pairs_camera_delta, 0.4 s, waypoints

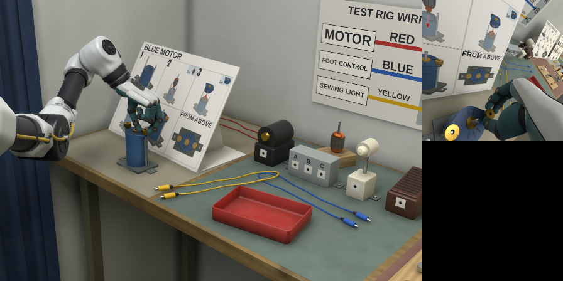R -173 -32 1397, -3 93 37, 100 3 0, 12, tips 16 33 124, 24 60 125, 6 61 125, -10 40 61, -21 40 55. Base. Camera 1477, 2 -93 -38

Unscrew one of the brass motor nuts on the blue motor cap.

position x=+1 y=+0 z=+0 rotation rx=+1.1 ry=-47.5 rz=-19.3 grip=-12 thumb thumb_x=+0 thumb_y=+12 thumb_z=-4 index index_x=-1 index_y=-5 index_z=-2 middle middle_x=-1 middle_y=-6 middle_z=-2 ring ring_x=+0 ring_y=+0 ring_z=-3 little little_x=+0 little_y=+0 little_z=-2 | base forward=+0 left=+0 turn_left=+0.0
